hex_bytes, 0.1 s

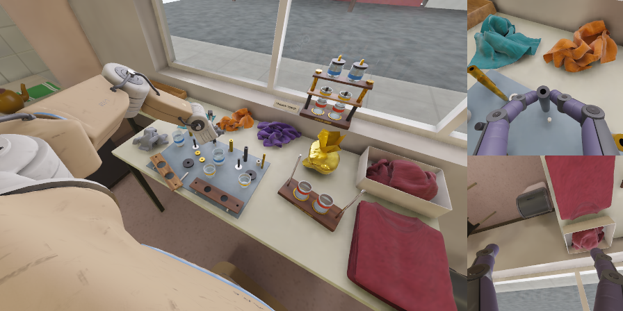R 603 257 20, 32 91 26, -63 0 77, 126, tips 0 -74 146, 0 74 147. L -96 549 640, 0 65 76, 100 0 0, 12, tips 0 13 146, 0 -16 147. Base. Head 36 48. Camera 628, 0 74 67, 100 0 0

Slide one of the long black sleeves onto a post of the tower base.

80080080080080080000080080080080080080080B8077F5800800800FFF8007E27EC8008237ED800800800800800
